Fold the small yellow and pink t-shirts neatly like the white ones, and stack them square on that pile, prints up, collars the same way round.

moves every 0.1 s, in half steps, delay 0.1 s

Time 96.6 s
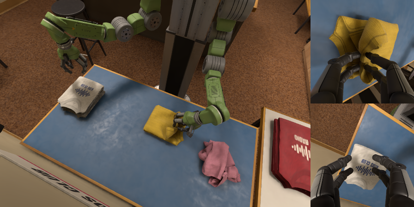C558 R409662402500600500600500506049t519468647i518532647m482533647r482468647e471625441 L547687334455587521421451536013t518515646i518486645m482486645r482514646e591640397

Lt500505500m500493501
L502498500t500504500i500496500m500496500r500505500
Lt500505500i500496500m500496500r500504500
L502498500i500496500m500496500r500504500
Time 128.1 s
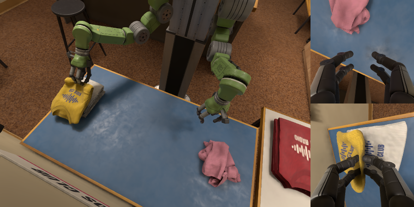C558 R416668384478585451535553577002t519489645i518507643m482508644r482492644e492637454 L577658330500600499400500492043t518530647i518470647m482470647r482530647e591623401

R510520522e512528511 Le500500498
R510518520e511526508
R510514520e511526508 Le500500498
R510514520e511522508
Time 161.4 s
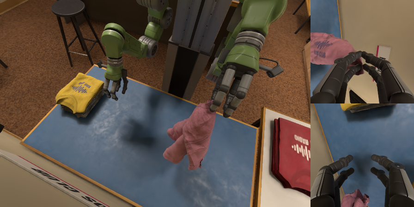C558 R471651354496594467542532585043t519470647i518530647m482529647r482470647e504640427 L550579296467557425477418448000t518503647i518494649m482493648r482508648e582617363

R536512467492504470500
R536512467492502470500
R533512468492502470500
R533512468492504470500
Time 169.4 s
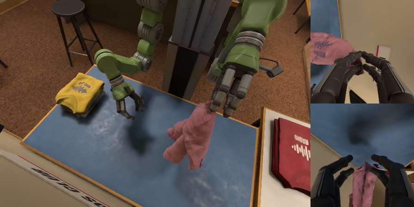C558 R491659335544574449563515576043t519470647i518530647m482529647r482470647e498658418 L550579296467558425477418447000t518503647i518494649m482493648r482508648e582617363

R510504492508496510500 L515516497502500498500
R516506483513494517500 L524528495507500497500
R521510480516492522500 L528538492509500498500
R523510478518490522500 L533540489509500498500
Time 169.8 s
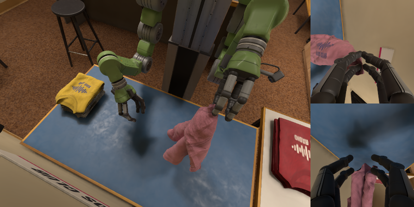C558 R493660332539581456559515579042t519471647i518530647m482529647r482470647e497657415 L554584295468560427475420445000t518503647i518494649m482493648r482508648e584618363

R523508480516490522500 L533540489509502496500
R520506482513494517500 L533538489509502496500
R518506483510496512500 L533538489507500495500
R515506485509498508500 L533536489507500495500
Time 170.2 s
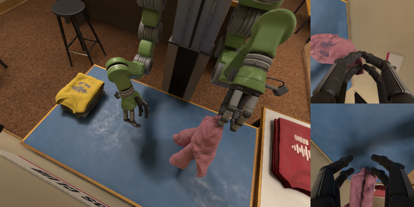C558 R498663328529590468552513584042t519471647i518530647m482529647r482470647e499653407 L560593292468566431473424440000t518503647i518494649m482493648r482508648e588622363

R513506486507498508500 L533536489509500496500
R513504486507498508500 L533536487509500496500
R515504487509498508500 L533536487509498496500
R515504487509498508500 L533536487509498496500e515506507
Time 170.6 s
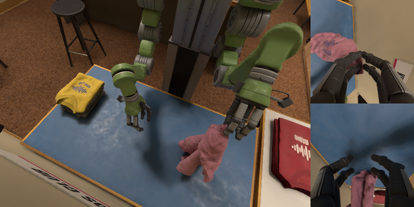C558 R500664324524593474550511586042t519471647i518530647m482529647r482470647e500650403 L568601289471571436471429436000t518503647i518494649m482493648r482508648e592625363

R515506487507496508500 L533536487507500495500e515506507
R515506487507496508500 L533536487507500495500
R515506489506498509500 L533536487509500496500
R515504489506498509500 L533536487509500496500
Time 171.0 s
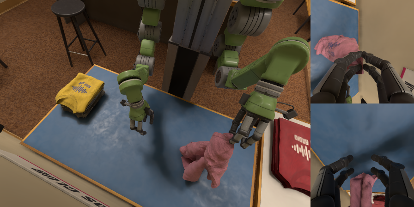C558 R504666321519596480547509588042t519471647i518530647m482529647r482470647e502647399 L575609285473575440469434431000t518503647i518494649m482493648r482508648e595627364

R517506489509498508500 L533536487509500498500
R517506489509498508500 L533536487507500495500
R517506489507498508500 L533536487507500495500
R517506487507498508500 L533536489509500496500
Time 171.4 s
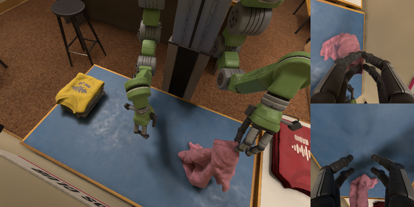C558 R507668319514598486545506589042t519471647i518530647m482529647r482470647e504644395 L582618282475580445467440428000t518503647i518494649m482493648r482508648e598628364

R517508489507498508500 L531536488509500496500
R519508490507498508500 L532534486509500496500
R519510490507498508500 L533536487509498496500
R517510487507498508500 L533536487509498494500
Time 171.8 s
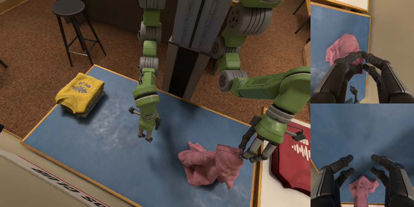C558 R511670316508599492544504590042t519471647i518530647m482529647r482470647e507641391 L589626279477584451465446423000t518503647i518494649m482493648r482508648e600629363

R517510489507498508500 L531536488509500494500
R519508490507498508500 L531536488509500496500
R519508490507498508500 L531534488509500496500
R516506493505498507500 L526528491
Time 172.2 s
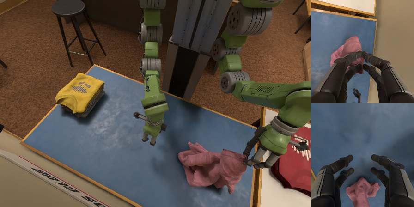C558 R514672313502600497542501591042t519471647i518530647m482529647r482470647e510639387 L596634275480588457464453420000t518503647i518494649m482493648r482508648e602629361

R511504496503498505500 L518520494505500497500
R504502501 L508508500
L502500502
Re498466508
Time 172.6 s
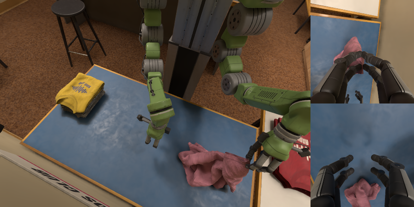C558 R516673312499600500541500591042t519471647i518530647m482529647r482470647e512638384 L600638274482590460463456418000t518503647i518494649m482493648r482508648e603629359

hold
R500498502
hold
hold
hold
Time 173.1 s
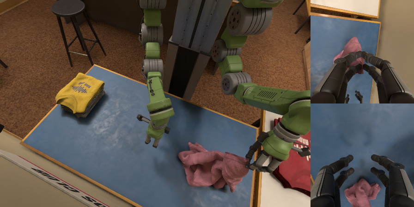C558 R516673312500600499541501591042t519471647i518530647m482529647r482470647e512638384 L600638274482590460463456418000t518503647i518494649m482493648r482508648e603629359

hold
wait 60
R507496495498506498500
R515494489497512495500
R525492479493520492500
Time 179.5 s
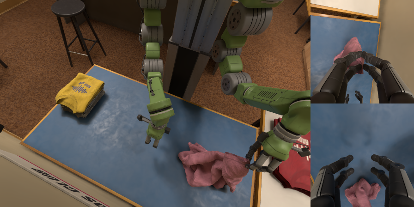C558 R517673311500600499543501590042t519471647i518530647m482529647r482470647e512638384 L600638274482590460463456418000t518503647i518494649m482493648r482508648e603629359

R532490472490526490500
R537490469488528489500
R537492471488528489500r500501500
R535494471490528488500
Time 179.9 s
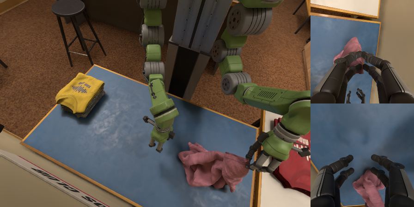C558 R524672305506600493558503582042t519471647i518530647m482529647r482470647e514639381 L600638274482590460463456418000t518503647i518494649m482493648r482508648e603629359

R534494472490530488500
R534494472488530489500
R534496472488528489500
R534496472488528487500
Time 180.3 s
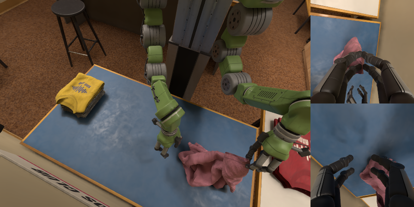C558 R532671298511598484574503567042t519471647i518530647m482529647r482471647e516639379 L600638274482590460463456418000t518503647i518494649m482493648r482508648e603629359

R536498475488530487500
R536498475488530489500
R534498474490528490500
R536504475491524492500
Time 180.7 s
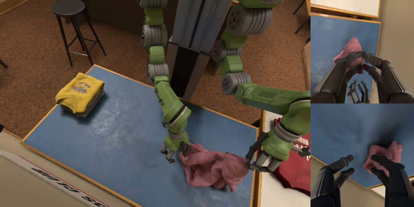C558 R539671291514595473587501550042t519471647i518530647m482529647r482471647e518639379 L600638274482590460463456418000t518503647i518494649m482493648r482508648e603629359

R539508471493520496500
R541514470492518498500
R541522472492518498500
R540528474493518496500
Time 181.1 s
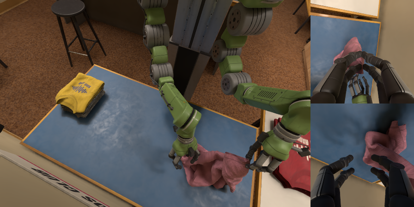C558 R548672284513593466593500535042t519471647i518530647m482529647r482471647e522637377 L600638274482590460463456418000t518503647i518494649m482493648r482508648e603629359

R536528477493518496500
R526528483494518499500
R517528489494516499500
R511526494
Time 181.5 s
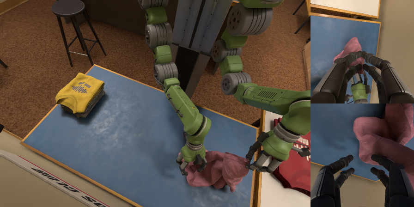C558 R555679278509592461597500523042t519471647i518530647m482529647r482471647e527635376 L600638274482590460463456418000t518503647i518494649m482493648r482508648e603629359

R507526497
R502524498
R500524500
R500520502
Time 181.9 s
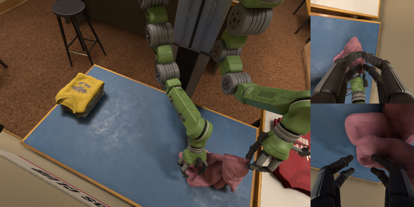C558 R557685277508591459598500519042t519471647i518530647m482529647r482471647e528635376 L600638274482590460463456418000t518503647i518494649m482493648r482508648e603629359

R500514502
hold
Ri500499500
R499498504
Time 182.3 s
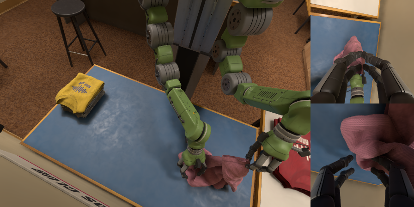C558 R557688277508591459598500519042t519471647i518530647m482529647r482471647e528635376 L600638274482590460463456418000t518503647i518494649m482493648r482508648e603629359

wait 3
R498498502
hold
R497498504
Ri500500499
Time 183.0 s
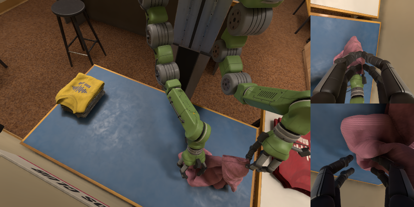C558 R557688277508591459598500519041t519471647i518529647m482529647r482471647e528635376 L600638274482590460463456418000t518503647i518494649m482493648r482508648e603629359

hold
hold
hold
Ri500500501
hold
hold
hold
hold
hold
hold
hold
hold
hold
Ri500500499
hold
hold
hold
hold
Ri500500501
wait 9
R500500500498502500500i500500499
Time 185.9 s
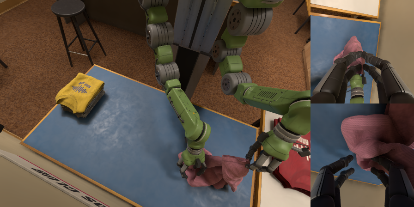C558 R557688277508591459598500519042t519471647i518529647m482529647r482471647e528635376 L600638274482590460463456418000t518503647i518494649m482493648r482508648e603629359

R500502498
R502506498
R505510497
R505512497i500501500
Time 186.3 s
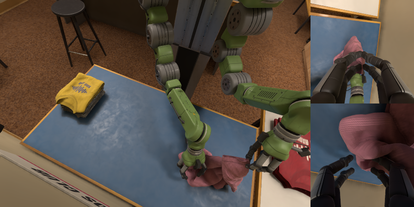C558 R558689276508591459598500518041t519471647i518529646m482529647r482471647e528635375 L600638274482590460463456418000t518503647i518494649m482493648r482508648e603629359

R505510497
R505508497
R502506498498500502500i500501501
hold
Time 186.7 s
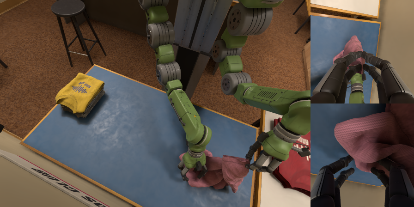C558 R559692274508591459598500518042t519471647i518529646m482529647r482471647e529633374 L600638274482590460463456418000t518503647i518494649m482493648r482508648e603629359

Ri500500501
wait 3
R500500502
hold
R500500502
hold
hold
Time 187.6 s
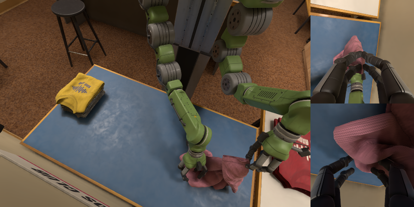C558 R559692274508590458598500518042t519471647i518529647m482529647r482471647e529633374 L600638274482590460463456418000t518503647i518494649m482493648r482508648e603629359

R500500502
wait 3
R498500502
hold
hold
R499500504
hold
hold
Ri500501500
Rt500501500i500499500m500499500r500501500
Rm500498500
R500500502t500503500i500497500m500497500r500503500
Rt500505499i500494499m500494499r500506499
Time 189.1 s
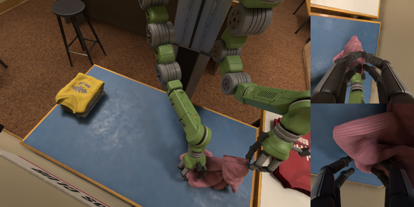C558 R559693274508590458598500518041t519472647i518529647m482529647r482472647e529633374 L600638274482590460463456418000t518503647i518494649m482493648r482508648e603629359

Rt500510497i500485496m500486496r500515496
Rt500513496i500481494m500481494r500519494
Rt500509498i500487497m500487497r500512497
Rt500503500i500496500m500496500r500504500
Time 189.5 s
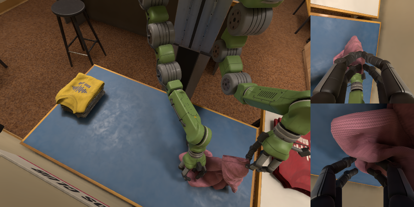C558 R559693274508590458598500518019t519482644i518517644m482516644r482485644e529633374 L600638274482590460463456418000t518503647i518494649m482493648r482508648e603629359

R500500502i500502502m500502502r500498502
Rt500499501i500503502m500503502r500497502
Rt500499502i500503502m500504502r500497502
Ri500503502r500497502
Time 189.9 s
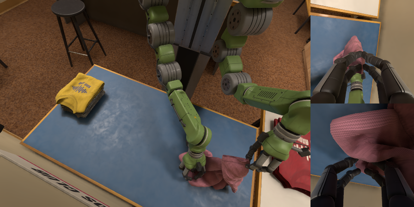C558 R559693274507590458598500518013t519485645i518513644m482513644r482487644e529633374 L600638274482590460463456418000t518503647i518494649m482493648r482508648e603629359

Rm500503501
R498500502m500501501
hold
R500500502
Rr500499500
Ri500501501m500501500
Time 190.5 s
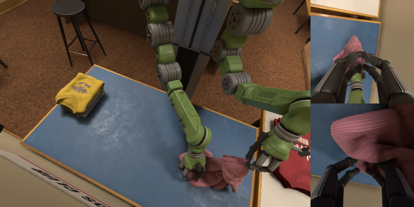C558 R559693274507590458598500518015t519484646i518515645m482516646r482485646e529632373 L600638274482590460463456418000t518503647i518494649m482493648r482508648e603629359

R500500502
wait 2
Ri500501500
hold
R500502502
hold
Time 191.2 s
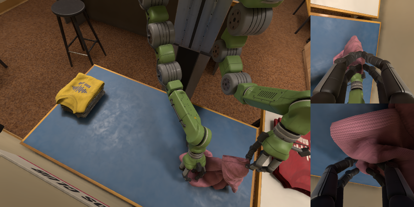C558 R559694274507590458598500518015t519484646i518515646m482517646r482484646e529632373 L600638274482590460463456418000t518503647i518494649m482493648r482508648e603629359

hold
Ri500502501
Rt500498500i500503501m500502500r500498500
Rt500495501i500506501m500504501r500495501
Rt500494501i500507501m500505501r500494501
Ri500507501m500505500
Rt500496500i500506501m500503500r500497500
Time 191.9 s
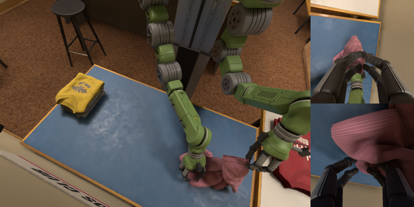C558 R559694273508590458598500518021t519480647i518518646m482520647r482481647e530632373 L600638274482590460463456418000t518503647i518494649m482493648r482508648e603629359

Ri500506501
hold
R497502504t499500500i500502501m500499500r500501500
Rt500505499i500495499m500494498r500506498
Rt500502500i500499501m500499500r500501500
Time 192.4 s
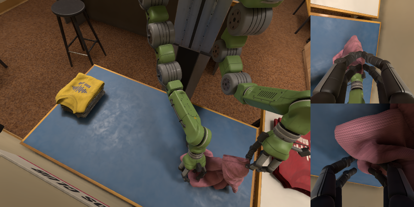C558 R559694273508590458598500518029t518477647i518522646m482522647r482478647e529632373 L600638274482590460463456418000t518503647i518494649m482493648r482508648e603629359

R500504502t500503499i500496499m500495499r500505499
Rt500507498i500489497m500489497r500511497
R497502504t500513495i500482493m500481493r500519493
Rt500514494i500480492m500480491r500520491
